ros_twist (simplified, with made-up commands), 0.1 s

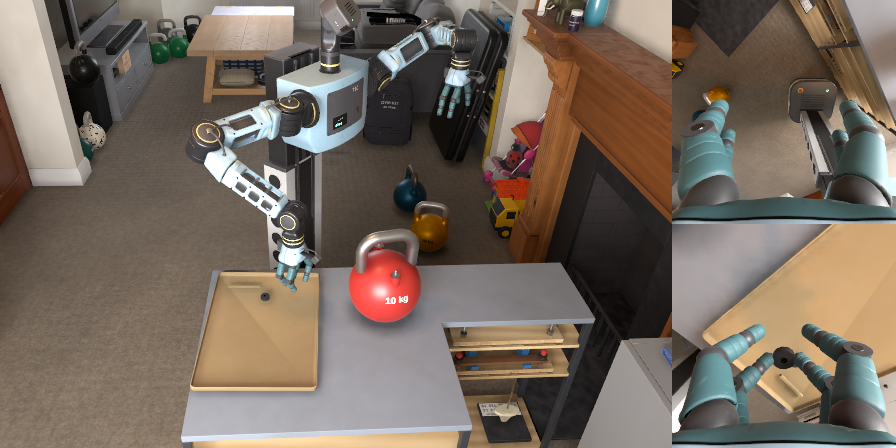R 274 -455 105, 0 0 -100, 4 -100 0, 37, tips 19 -27 131, 19 26 131, -19 18 132, -19 -19 132. L 367 272 426, 0 0 -100, 0 -100 0, 112, tips 19 66 131, 19 -66 131, -19 -66 131, -19 66 131. Base. Camera 1112 -1416 1158, -49 67 -56, 80 60 2

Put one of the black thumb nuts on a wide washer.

right_twist: {linear: {x: 0.002, y: 0.002, z: 0.119}, angular: {x: 0.00, y: 0.00, z: 0.00}}
right_gripper: {position: 0.036}
right_thumb: {thumb_x: 0.000, thumb_y: 0.000, thumb_z: 0.000}
right_index: {index_x: 0.000, index_y: 0.000, index_z: 0.000}
right_middle: {middle_x: 0.000, middle_y: 0.000, middle_z: 0.000}
right_ring: {ring_x: 0.000, ring_y: 0.000, ring_z: 0.000}
left_twist: {linear: {x: 0.000, y: 0.000, z: 0.000}, angular: {x: 0.00, y: 0.00, z: 0.00}}
left_gripper: {position: 0.112}
left_thumb: {thumb_x: 0.000, thumb_y: 0.000, thumb_z: 0.000}
left_index: {index_x: 0.000, index_y: 0.000, index_z: 0.000}
left_middle: {middle_x: 0.000, middle_y: 0.000, middle_z: 0.000}
left_ring: {ring_x: 0.000, ring_y: 0.000, ring_z: 0.000}
cmd_vel: {linear: {x: 0.000, y: 0.000}, angular: {z: 0.00}}
